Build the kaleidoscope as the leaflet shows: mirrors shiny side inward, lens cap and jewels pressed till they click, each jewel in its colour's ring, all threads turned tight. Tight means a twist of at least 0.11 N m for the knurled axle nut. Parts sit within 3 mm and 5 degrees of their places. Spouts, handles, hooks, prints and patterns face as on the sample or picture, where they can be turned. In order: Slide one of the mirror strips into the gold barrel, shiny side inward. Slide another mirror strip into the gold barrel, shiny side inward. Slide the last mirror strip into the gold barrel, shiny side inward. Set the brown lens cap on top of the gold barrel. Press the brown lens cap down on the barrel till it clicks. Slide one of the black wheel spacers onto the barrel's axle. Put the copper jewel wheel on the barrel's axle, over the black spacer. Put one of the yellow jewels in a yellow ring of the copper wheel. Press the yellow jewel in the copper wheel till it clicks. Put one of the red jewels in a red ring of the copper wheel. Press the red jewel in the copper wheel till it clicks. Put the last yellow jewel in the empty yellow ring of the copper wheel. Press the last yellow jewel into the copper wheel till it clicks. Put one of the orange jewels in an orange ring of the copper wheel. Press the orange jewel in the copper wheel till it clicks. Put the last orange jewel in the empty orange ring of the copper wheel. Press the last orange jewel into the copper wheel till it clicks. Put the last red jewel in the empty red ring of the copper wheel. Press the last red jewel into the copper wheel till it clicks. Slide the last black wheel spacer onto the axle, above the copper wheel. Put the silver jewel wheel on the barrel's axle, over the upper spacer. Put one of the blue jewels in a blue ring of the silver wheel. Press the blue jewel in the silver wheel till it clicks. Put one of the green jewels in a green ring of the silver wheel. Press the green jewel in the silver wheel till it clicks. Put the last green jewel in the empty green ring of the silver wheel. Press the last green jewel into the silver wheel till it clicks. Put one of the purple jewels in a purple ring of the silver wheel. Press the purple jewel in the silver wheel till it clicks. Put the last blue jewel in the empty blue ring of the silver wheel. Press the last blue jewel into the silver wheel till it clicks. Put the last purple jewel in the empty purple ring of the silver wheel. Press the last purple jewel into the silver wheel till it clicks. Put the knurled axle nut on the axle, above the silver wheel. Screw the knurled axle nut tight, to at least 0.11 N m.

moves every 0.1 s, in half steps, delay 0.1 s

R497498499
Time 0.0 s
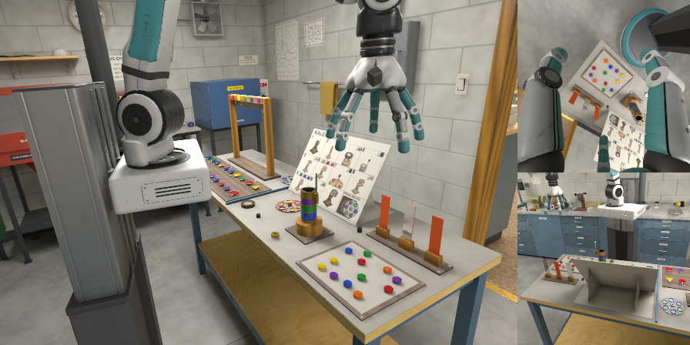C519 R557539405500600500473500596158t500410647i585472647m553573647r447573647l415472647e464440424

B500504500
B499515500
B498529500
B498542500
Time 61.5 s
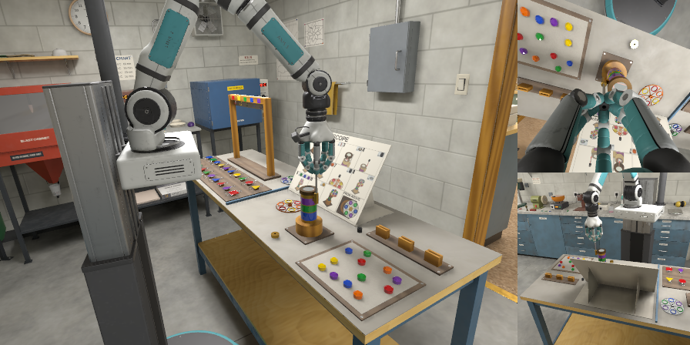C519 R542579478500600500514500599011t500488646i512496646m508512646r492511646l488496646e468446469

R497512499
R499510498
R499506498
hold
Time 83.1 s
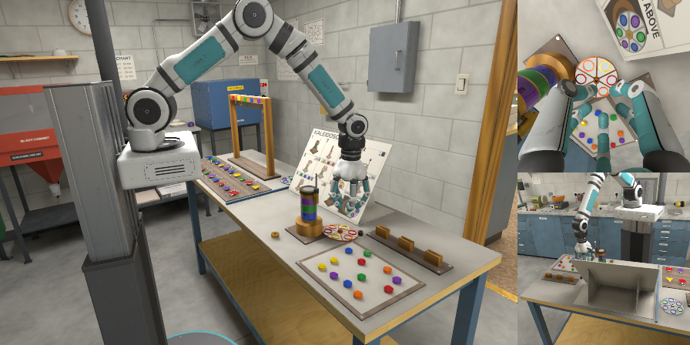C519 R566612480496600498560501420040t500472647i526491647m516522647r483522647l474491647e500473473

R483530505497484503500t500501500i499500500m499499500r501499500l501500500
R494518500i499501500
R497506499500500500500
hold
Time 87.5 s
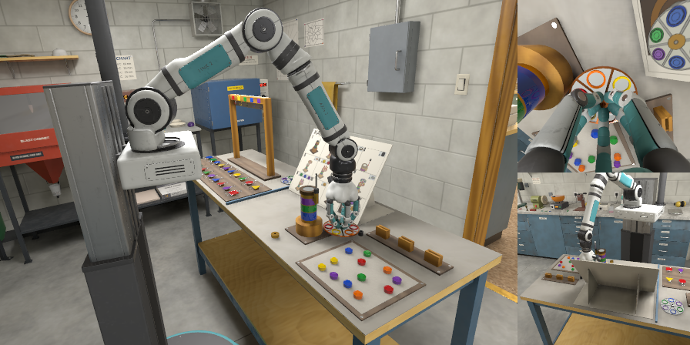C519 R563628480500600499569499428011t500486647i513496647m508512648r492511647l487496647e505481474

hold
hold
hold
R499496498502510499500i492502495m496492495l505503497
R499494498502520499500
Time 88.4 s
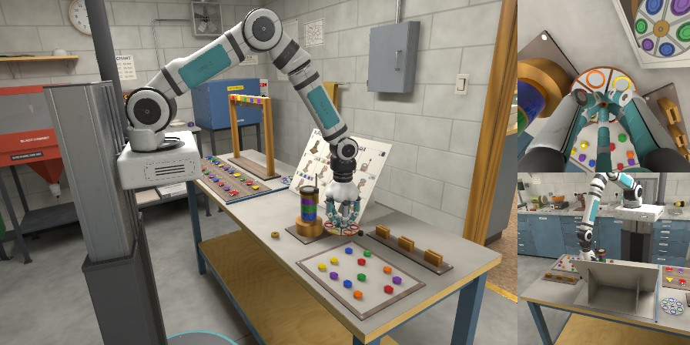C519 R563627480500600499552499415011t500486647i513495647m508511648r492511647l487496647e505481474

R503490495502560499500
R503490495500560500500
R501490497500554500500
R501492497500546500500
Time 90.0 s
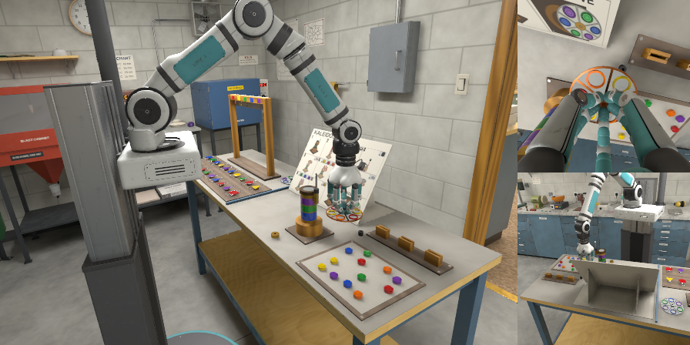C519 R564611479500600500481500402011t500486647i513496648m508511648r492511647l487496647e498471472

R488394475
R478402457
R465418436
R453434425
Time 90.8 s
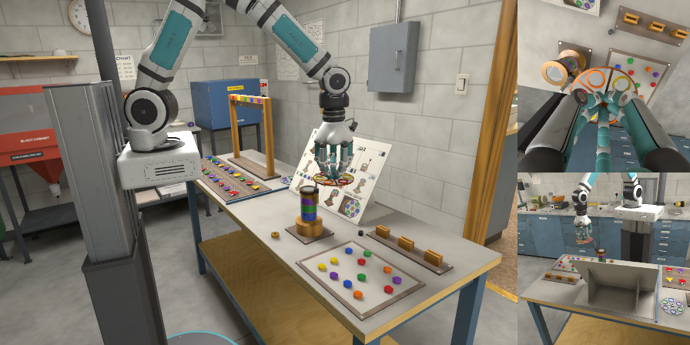C519 R549576461500600499479499402011t500486647i513496648m508511648r492511647l487496647e471447464

R422462531
R438478528
R461502517
R482518508i492503495m497493496r504493495
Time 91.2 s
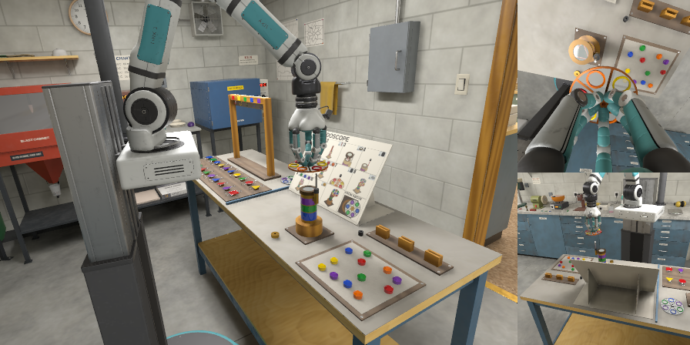C519 R532568467501600498479498402011t500486647i513496648m508511648r492511647l487496647e454440465

R494516502500502500500
hold
R499498498500500500500
hold
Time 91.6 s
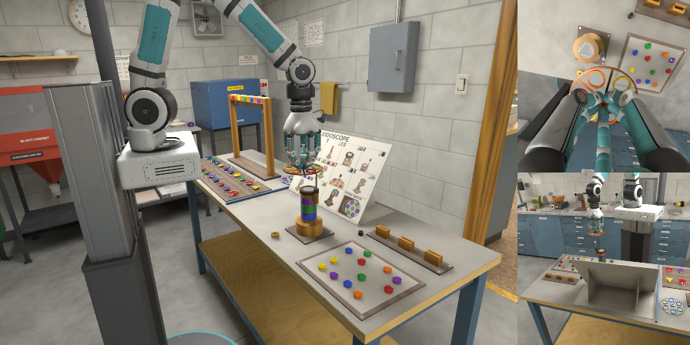C519 R530571468501600497478498402011t500486647i513496647m508511647r492511647l487496647e454440466

R500498500
R509500508
R521506519i493502496l506502496
R538512534500498500500
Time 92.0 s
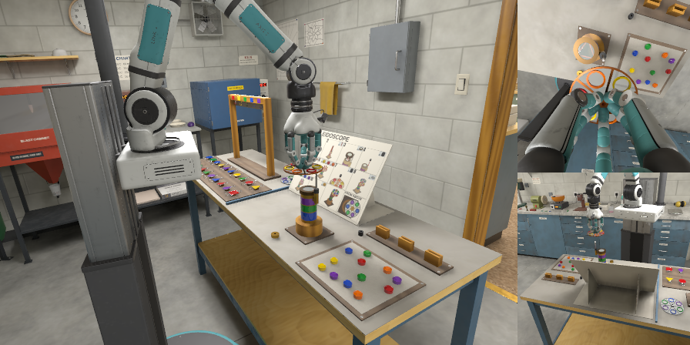C519 R531571468500600497478498402011t500486647i513496647m508511647r492511647l487496647e455440466

R552516544
R543522537
R526524521
R509520510
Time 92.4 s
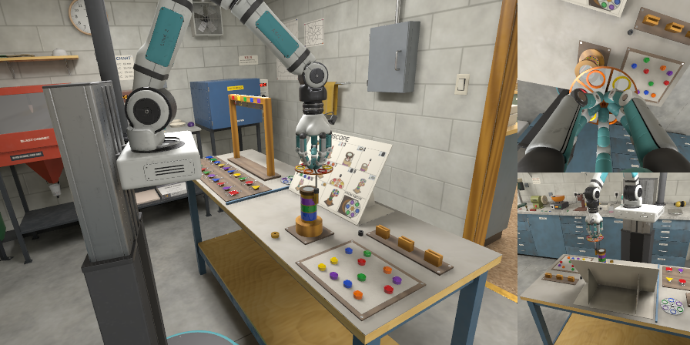C519 R541576477500600497479497402011t500486647i513495647m508511647r492511647l487496646e466445470

R501516502
R499514498
R499514496r504494497l505502498
R497512497
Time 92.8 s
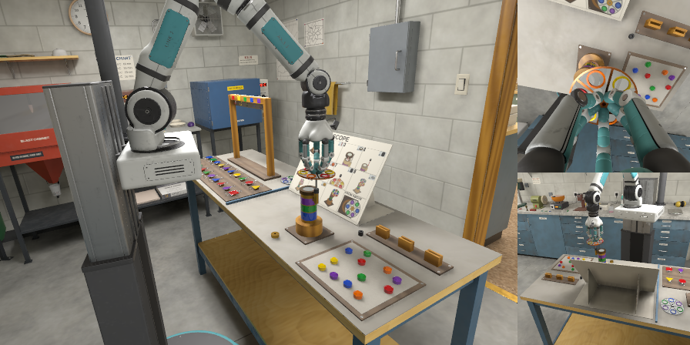C519 R542579478500600497479497402011t500486647i513495647m508511647r492511647l487496646e468446470

R497508499
R497504499
hold
hold
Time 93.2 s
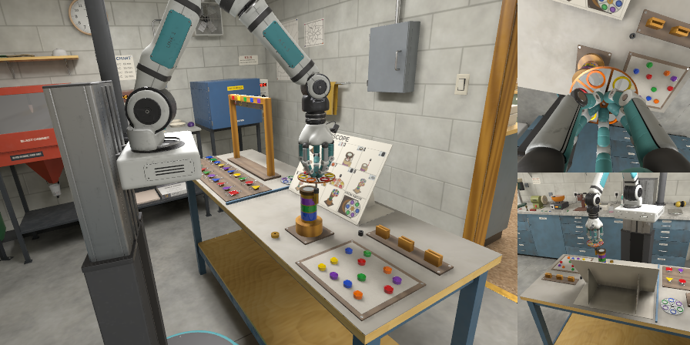C519 R542581478500600497479498402011t500486647i513496647m508511647r492511647l487496647e470447470

hold
R499506498500498500500
R499516498
R499530498
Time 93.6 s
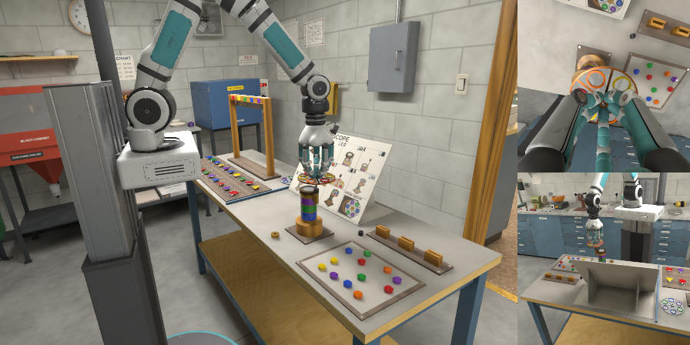C519 R542583478500600497480497402011t500486647i513496647m508511647r492511647l487496647e471448470

R497538499t500505497i494502497m497495497r504495497l504502497
R497532499t500502499i498501499m499498499r501498499l501501499
R497520499t500499500i501500500m501500500r499500500l499500500
R497508499m501500500r499500500
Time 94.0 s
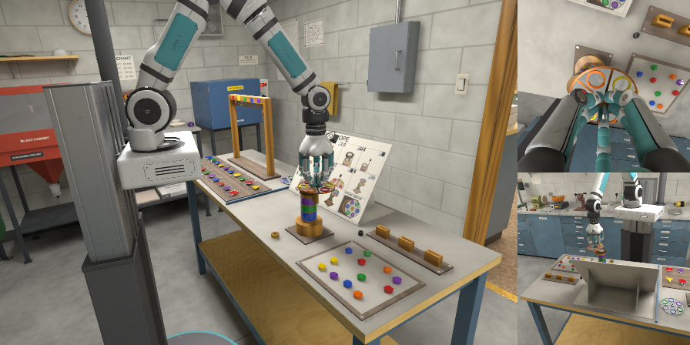C519 R542590478500600497480497402012t500486647i513496647m508512648r492511648l487496647e475450471

R497502499t500499500i501500500m501500500r499501500l499499500
R499500498t500499500i501499500m501501500l499499500
Rt500497500i503499500m502502500r498503500l497499500
Rt500494499i505498499m503505499r497504499l495499500
Rt500494499i504499499m502503499l496499500
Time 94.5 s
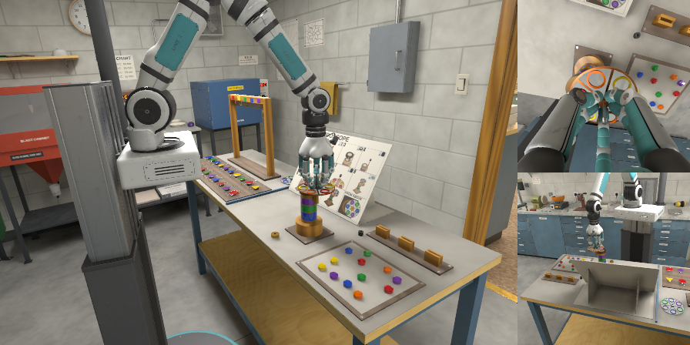C519 R542591478500600497480497402016t500484647i515495647m510513648r490513648l485495647e476451471

Rt500495499r499502499
R497494499t500499500i501500500
R497484499t500501500
R497468499t500502501
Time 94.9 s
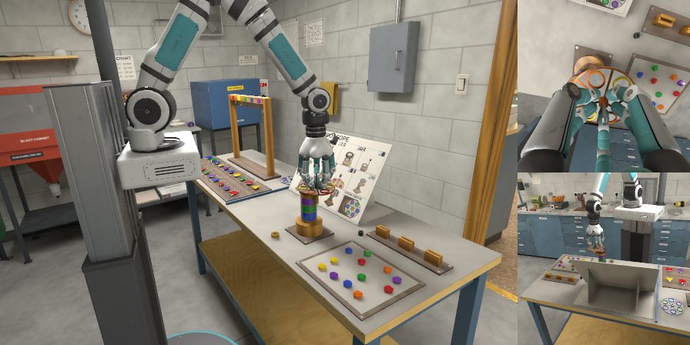C519 R542590478500600497480497402025t500478646i519494646m512516647r488516646l481494647e475450471

R497444497
R499428496t500498500i503499500m502502500r498503500l497499500
R499436490500496500500t500494500i506498500m504505500r496505500l494498500
R503456476500492500500
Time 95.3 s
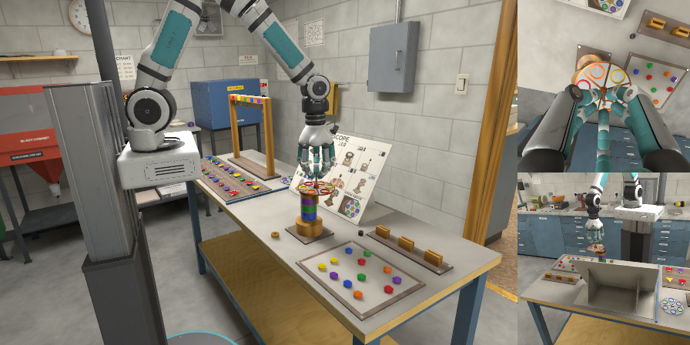C519 R542580478501600497480498402024t500480647i519494646m512516647r488516646l481494647e469446470

R508482451501490502500
R511506429503488501500
R512522412503484501500
R512532406500482500500
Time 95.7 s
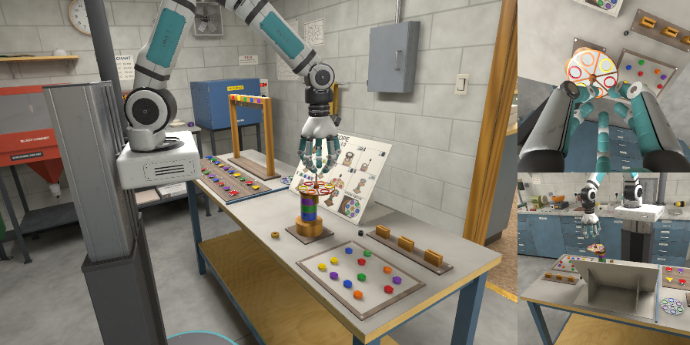C519 R543575469500600498487498401036t500474647i524492646m515521647r485520646l476492647e467445466

R511544410500482500500
R510558419500482500500
R510572432500480500500
R506582446500480500500
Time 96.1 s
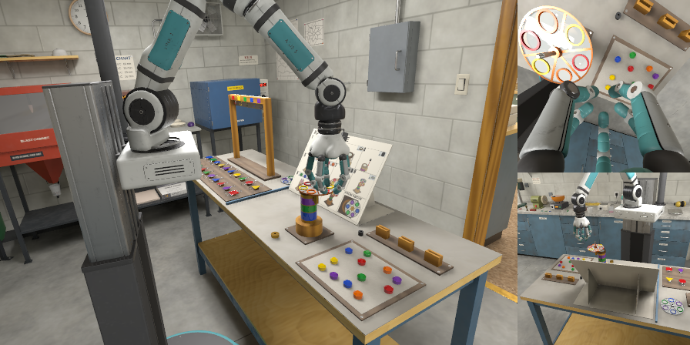C519 R546585450500600499501499400036t500474647i525492647m516521647r485521646l475492647e475450459

R502590461500480500500
R501596477501482497500
R501594489501484497500
R497584497500488500500
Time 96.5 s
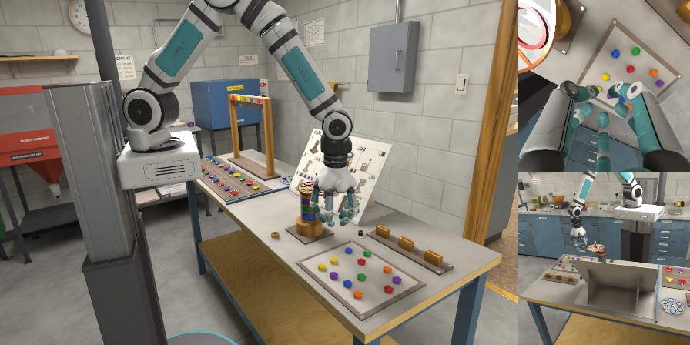C519 R548605441500600500515500401036t500474647i525492647m516521647r485521646l475492647e488461453

R498560501
R498536501499498498500
R498514501
hold
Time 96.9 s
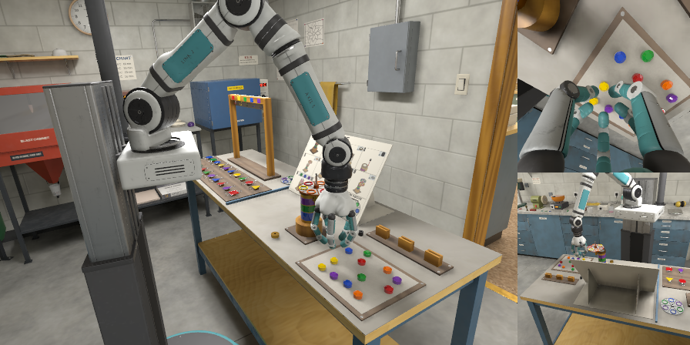C519 R548619441500600500521500402036t500474647i525492647m516521647r485521646l475492647e496469451

R498498501
hold
R497502499t500501500i499501500m499499500r501499500l501500500
R497514499t500504498i496502498m497496498r503497498l505502498
R499528498t500501500i499500500m499499500r501499500l501500500
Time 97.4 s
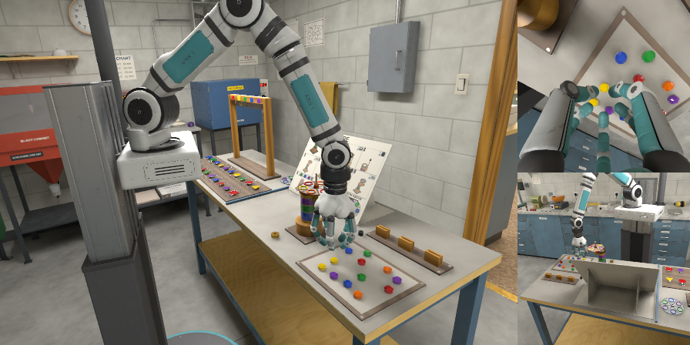C519 R548620441500600500521500402036t500474647i525492647m515521647r485521646l475492647e496470451

R499548498500502500500
R499558498
R497548499500502500500
R497530499t500502500i499501500m499498500r501499500l502501500
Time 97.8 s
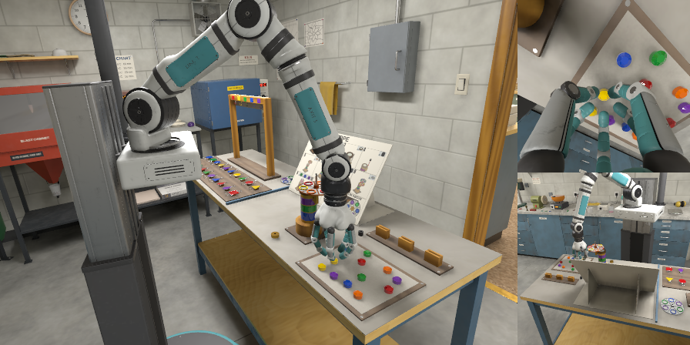C519 R548629440500600500520500402033t500475647i523492646m514520647r486520646l477492647e501477450

R496512499499498498500t500506500i496502500m497496500r502496500l505502500
Rm497496500
R498500501500498500500t500506500i496501500m497496500r503496500l505502500
Rt500506500i495501500m497496500r503496500l505502500
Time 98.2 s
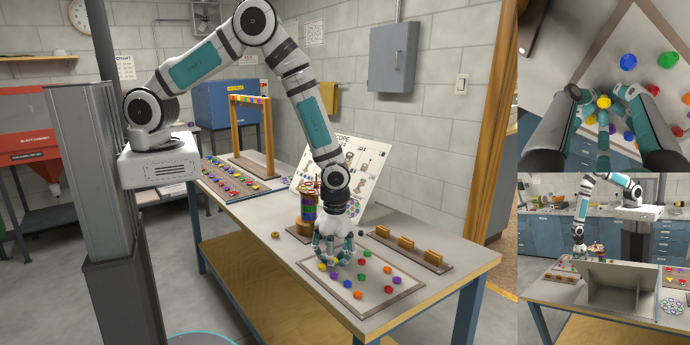C519 R548633440500600500521500402026t500480647i521494646m512517647r487517646l480494647e503479449

Rt500506500m497496500l505502500
Rt500500499i495501500m500499500r503496500l506502500
Rt500503498i498501499m498497498r501499499l503501498
Rt500506497i494502497m495493496r504495497l507502496
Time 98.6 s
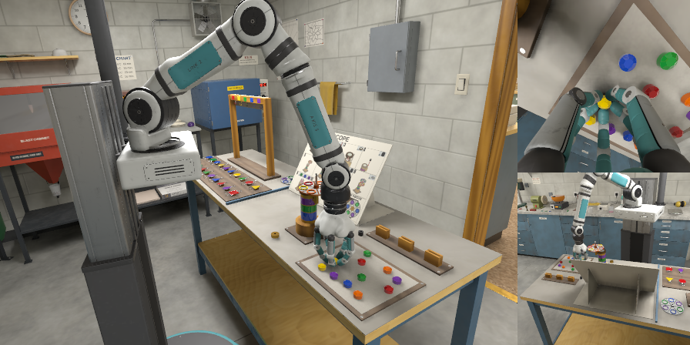C519 R548633440500600500521500402020t500483647i517494647m511515648r490514647l484495648e503479449

R498498501t500510496i490504494m492489493r506492494l510503494
R498486501t500510495i488504493m491488492r507490493l512504493
R497470499
R497448499
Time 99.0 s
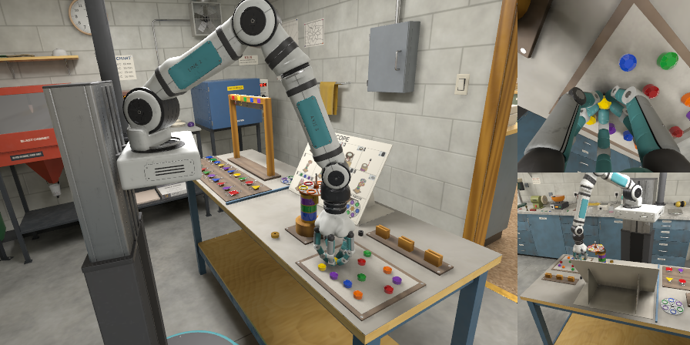C519 R548633440500600500521500402017t500485647i516495646m510515647r490514646l485495647e502479449

R496432501500498500500m492488493
R490416503
R477408507500498500500
R459412515500498500500
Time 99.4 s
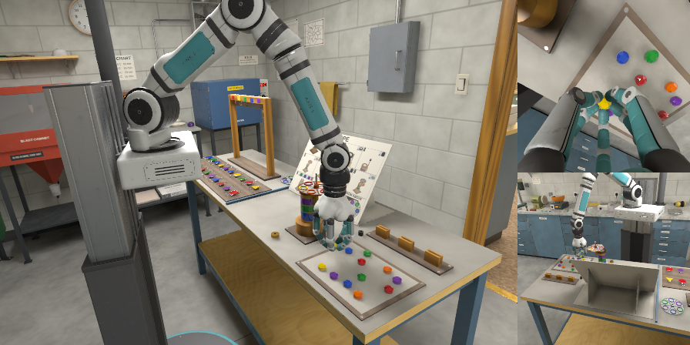C519 R547619440500600500522500402017t500485647i516495646m510515647r490513646l485496646e495469451

R443422525501496502500
R433432534
R432438543500498500500
R444438554500498500500
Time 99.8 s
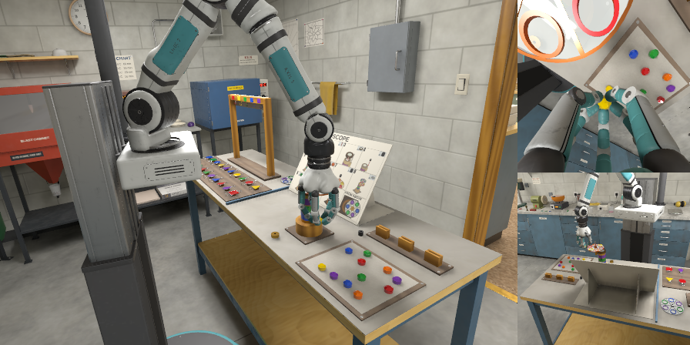C519 R536602445500600500524500403017t500485647i516495646m510515647r490513646l485496646e481454455

R460436565501496502500
R481436573
R498440578500498500500
R512446576502498499500
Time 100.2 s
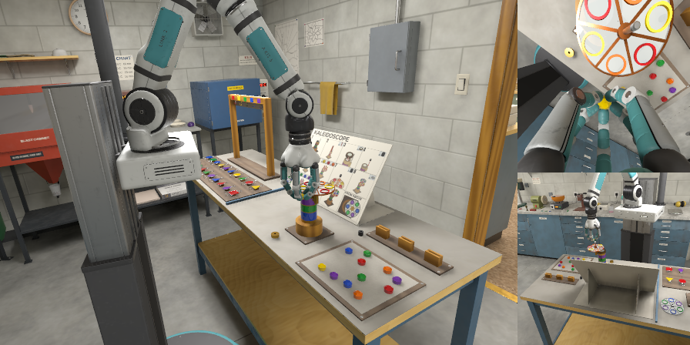C519 R527588459500600500526500403017t500485647i516495646m510515647r490513646l485496646e466445463

R517452568503496501500i489504494m493487493r507491494
R515464548
R509480529
R504490511
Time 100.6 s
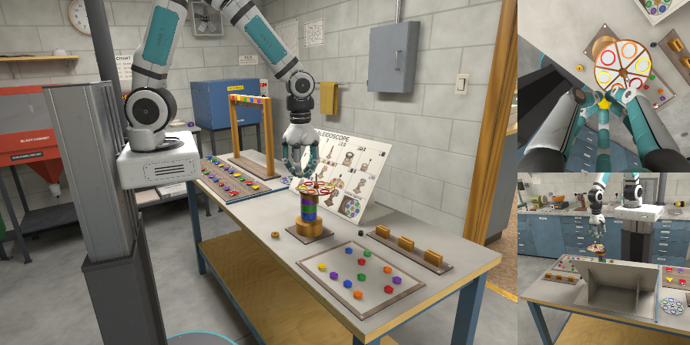C519 R530578474500600500528500404017t500485647i516495646m510515647r490514646l486496646e460442467

hold
R497498499
hold
R497502499
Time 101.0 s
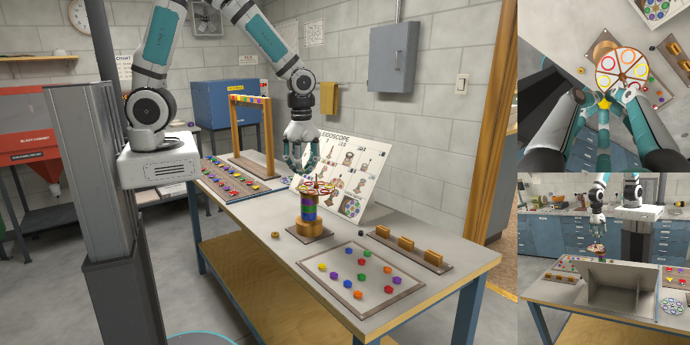C519 R531577475500600500528500404017t500485647i516495646m510514647r490514646l486496646e460442468

R501514502
R502528508
R504546511
R502554512t500506497i492503496m494491495r505494496l508503496
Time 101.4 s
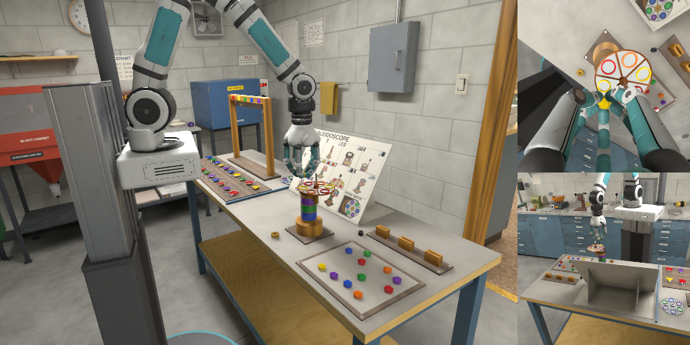C519 R531582477500600500528500404017t500485647i516495646m510514647r490514646l486496646e462443468

R500546506t500502499i498501499m498497499r501498499l502501499
R500528500t500499500i501500500m500501500r499500500l499500500
Rr499500500
R497500497t500499500m501500500r500501500
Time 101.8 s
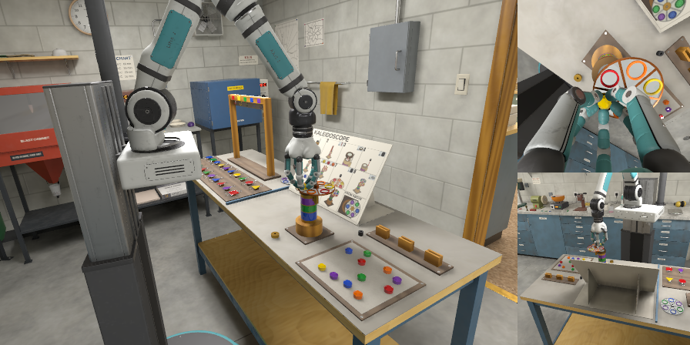C519 R532591478500600500528500404020t500483647i518494647m511516648r489515646l484495647e470447470

Ri501500499m501500499r500501499l499500499
Rt500497499i503499499m502502499r499503499l497499499
Rr498502500
Rt500498500i502499500
